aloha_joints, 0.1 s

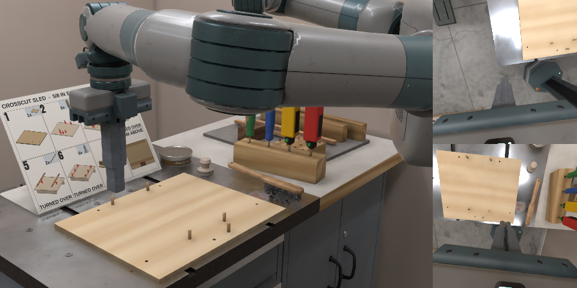R joints 100 44 -88 132 -79 92 123, 445 -183 270, 0 -1 -100, -57 -82 1, 6. L joints 102 47 -98 101 -82 89 21, 614 284 257, 0 0 -100, -53 -85 0, 0. Torso joints 810. Base. Camera 314 1114 624, 15 -93 -32, -99 -16 1
[1.785, 0.823, -1.712, 1.754, -1.431, 1.561, 0.360, 0.00, 1.741, 0.774, -1.534, 2.298, -1.379, 1.613, 2.139, 0.05, 0.810, 0.000, 0.000, 0.000]

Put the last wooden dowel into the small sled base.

[1.786, 0.823, -1.711, 1.755, -1.430, 1.562, 0.361, 0.00, 1.666, 0.613, -1.587, 2.233, -1.493, 1.552, 2.228, 0.00, 0.809, 0.000, 0.000, 0.001]
